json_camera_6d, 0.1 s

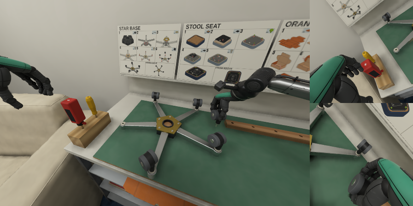R 296 54 493, -1 88 47, 1 -47 88, 41, tips 16 19 124, 21 76 125, 5 74 126, -12 75 121, -28 71 109. L -364 -17 310, 0 85 53, -20 52 -83, 62, tips 15 -8 124, 21 -85 126, 4 -85 125, -12 -86 122, -27 -88 109. Base. Head 0 20. Camera 436, 0 -84 -54
{"right": {"position": [0.296, 0.054, 0.493], "rotation": [-1.000, -0.013, 0.002, 0.008, -0.469, 0.883], "gripper": 0.041, "thumb": [0.016, 0.019, 0.124], "index": [0.021, 0.076, 0.125], "middle": [0.005, 0.074, 0.126], "ring": [-0.012, 0.075, 0.121], "little": [-0.028, 0.071, 0.109]}, "left": {"position": [-0.364, -0.017, 0.310], "rotation": [0.979, 0.103, -0.173, -0.201, 0.522, -0.829], "gripper": 0.062, "thumb": [0.015, -0.008, 0.124], "index": [0.021, -0.085, 0.126], "middle": [0.004, -0.085, 0.125], "ring": [-0.012, -0.086, 0.122], "little": [-0.027, -0.088, 0.109]}, "base": [0.000, 0.000, 0.000], "head": [0.001, 0.352]}

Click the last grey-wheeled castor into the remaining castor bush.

{"right": {"position": [0.242, 0.052, 0.496], "rotation": [-0.999, 0.010, -0.034, -0.035, -0.468, 0.883], "gripper": 0.026, "thumb": [0.016, 0.064, 0.105], "index": [0.020, 0.050, 0.118], "middle": [0.005, 0.060, 0.121], "ring": [-0.012, 0.070, 0.120], "little": [-0.028, 0.071, 0.109]}, "left": {"position": [-0.364, -0.017, 0.311], "rotation": [0.979, 0.103, -0.173, -0.201, 0.522, -0.829], "gripper": 0.062, "thumb": [0.015, -0.008, 0.124], "index": [0.021, -0.085, 0.126], "middle": [0.004, -0.085, 0.125], "ring": [-0.012, -0.086, 0.122], "little": [-0.027, -0.087, 0.109]}, "base": [0.000, 0.000, 0.000], "head": [0.002, 0.352]}
